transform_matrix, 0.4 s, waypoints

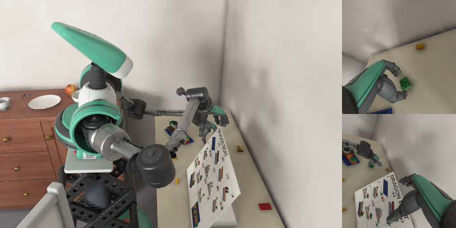R 482 -131 1044, 0 -1 -100, 83 56 0, 96, tips 15 -12 123, 21 106 124, 4 106 125, -13 107 122, -28 104 102. L 582 171 765, 0 0 -100, -90 -43 0, 50, tips 15 -15 124, 23 -79 125, 6 -79 125, -10 -40 66, -21 -39 60. Base. Camera 151 -1099 1700, 15 85 -50, 98 -18 -2
right matrix: -0.557 0.831 0.004 0.482 0.831 0.557 -0.007 -0.131 -0.008 -0.001 -1.000 1.044; gripper: 0.096; thumb: 0.015 -0.012 0.123; index: 0.021 0.106 0.124; middle: 0.004 0.106 0.125; ring: -0.013 0.107 0.122; little: -0.028 0.104 0.102
left matrix: 0.431 -0.902 0.005 0.582 -0.902 -0.431 0.000 0.171 0.002 -0.004 -1.000 0.765; gripper: 0.050; thumb: 0.015 -0.015 0.124; index: 0.023 -0.079 0.125; middle: 0.006 -0.079 0.125; ring: -0.010 -0.040 0.066; little: -0.021 -0.039 0.060
base: 0.000 0.000 0.000

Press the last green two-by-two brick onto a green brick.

right matrix: -0.557 0.831 0.004 0.482 0.831 0.557 -0.007 -0.131 -0.008 -0.001 -1.000 1.043
left matrix: 0.430 -0.903 0.005 0.585 -0.903 -0.430 -0.001 0.171 0.003 -0.004 -1.000 0.743; gripper: 0.042; thumb: 0.015 -0.017 0.124; index: 0.023 -0.076 0.125; middle: 0.006 -0.077 0.126; ring: -0.011 -0.040 0.066; little: -0.021 -0.039 0.059
